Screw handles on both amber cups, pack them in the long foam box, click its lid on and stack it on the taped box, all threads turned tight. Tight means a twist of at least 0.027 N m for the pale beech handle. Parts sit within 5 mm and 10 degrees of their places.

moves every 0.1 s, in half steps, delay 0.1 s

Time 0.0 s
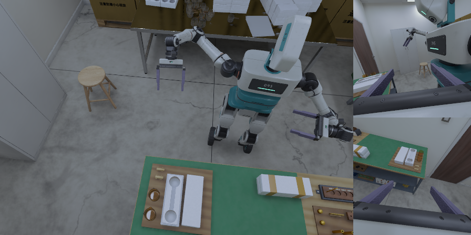C559 R491747444496573432400497502128e532730546 L663760401407507537537502593128e748801432

hold
B500500498
B500500491
B500500482
B500500473
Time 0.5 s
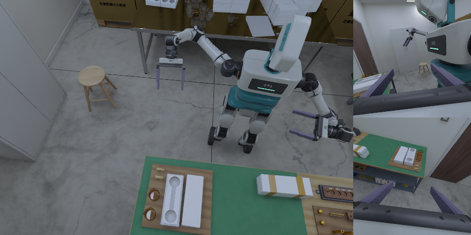C559 R491747447495573432400497504128e533730547 L662760401408507539539502592128e748801431

R499500502 B500500465
L498500501 B500500457
B500500449
R501500502 B500500442
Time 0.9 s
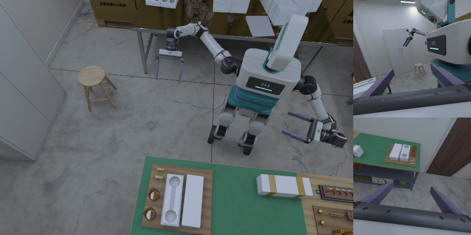C559 R487747465487573433401497516128e539730558 L652760399413507549549502587128e741801420

B500500436
B500500431
R498500501 B500500427
B500500423
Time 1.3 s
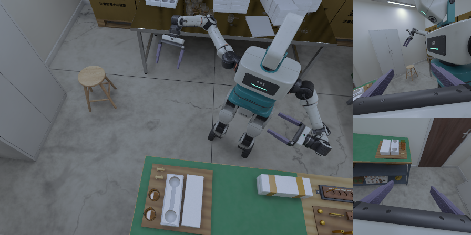C559 R486747497474573437406497535128e555730577 L634760400425507566566502575128e727801403

B500500421
R501500502 L500500500500500500500 B500500419
B500500419
B500500419
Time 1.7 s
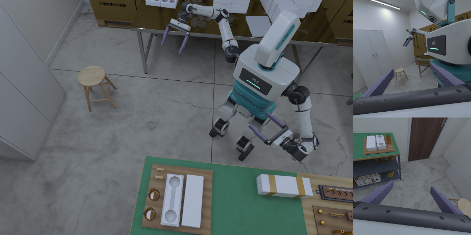C559 R492747535460573445418497557128e579730595 L613760404443507582582502557128e704801385

B500500421
B500500423
B500500426
B500500431
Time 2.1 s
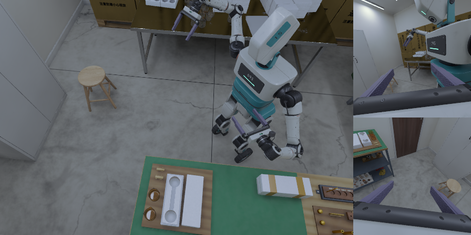C559 R508747569448573456433497575128e607730607 L594760414464507593593502536128e677801374

B500500436
R499500497 B500500442
B500500449
B500500456
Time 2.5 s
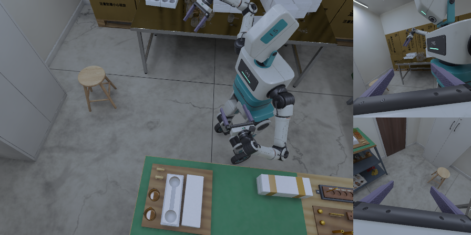C559 R526747593440573467449497586128e631730612 L581760425483507598598502517128e654801369

B500500464
R498500500 B500500472
L500500498 B500500481
B500500490
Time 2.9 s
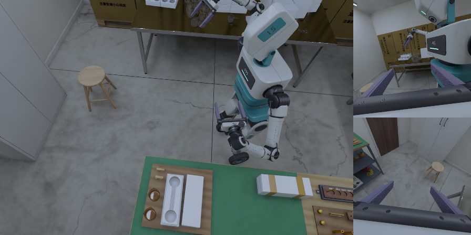C559 R537747605437573473458497591128e645730613 L575760432493507599600502507128e640801369

R498500498 B502500498
B506500501
B513500500
B520500499
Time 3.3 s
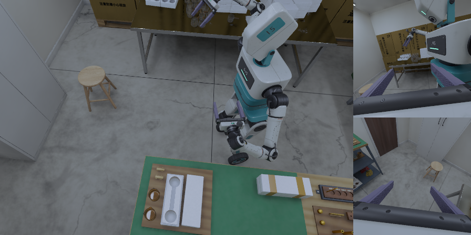C559 R537747605437573474459497591128e646730613 L573760432493507600600502506128e638801368

B527500499
B533500499
B539500499
B545500499
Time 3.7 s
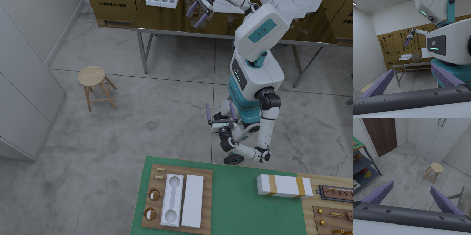C559 R525747603437573474459497591128e636730610 L560760429494507600600502506128e627801366

B550500499
B554500499
B559500498
B563500498
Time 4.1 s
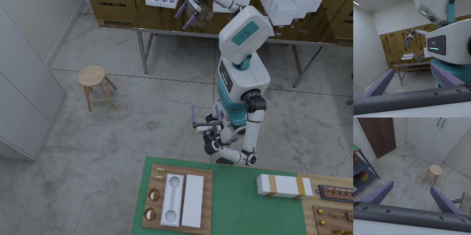C559 R503747598437573474459497591128e615730606 L538760424494507600600502506128e605801361

B566500498
B568500499
B570500498
B571500498
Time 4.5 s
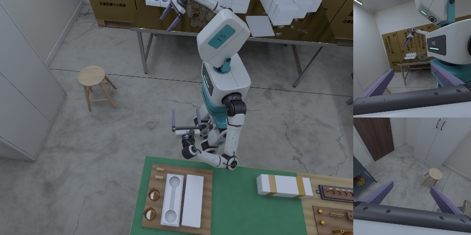C559 R475747592437573475460497591128e588730599 L509760419495507600600502505128e577801355

B572500498
B572499498
B571499498
B570500499
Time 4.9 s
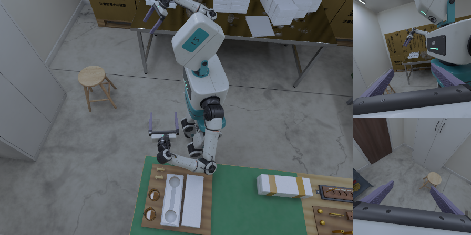C559 R445747587437573475460497592128e558730593 L478760413495507600600502505128e545801349

B568500499
B565500498
B562500498
B558500498
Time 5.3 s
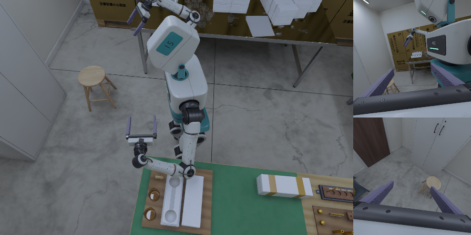C559 R416747581437573475461497592128e529730587 L449760407496507600600502504128e515801343

B554500499
B549500499
B544500499
B538500499
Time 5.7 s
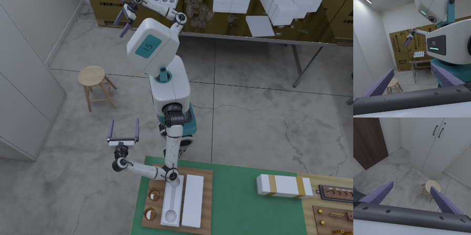C559 R394747577437573476461497592128e506730582 L426760403496507600600502504128e491801338

B532500499
B526500499
B519500500
B512500500
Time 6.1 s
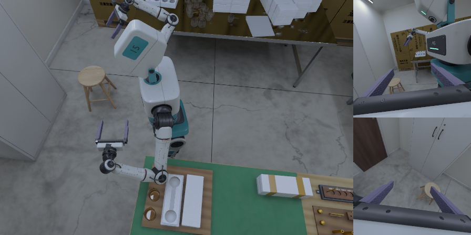C559 R381747575437573476461497592128e492730579 L412760400496507600600502503128e476801335

hold
B501500502
B500500509
B500500516
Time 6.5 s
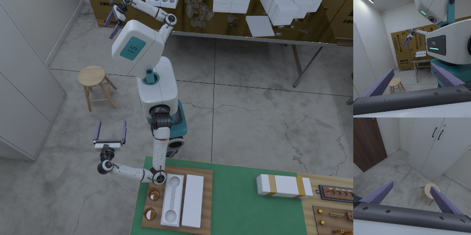C559 R379747574437573475461497592128e489730579 L411760400496507600600502504128e473801335

B500500523
B500500530
L502500498 B500500537
R499500498 B501500543
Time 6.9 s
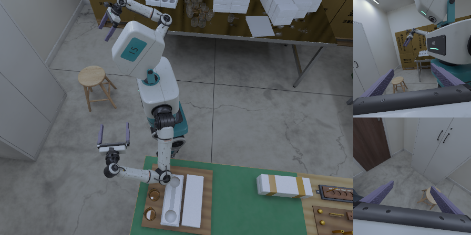C559 R370747566439573471454497589128e480730579 L415760394488507599599502512128e481801334

B501500549
B500500555
B500500561
R500500500 B500500565
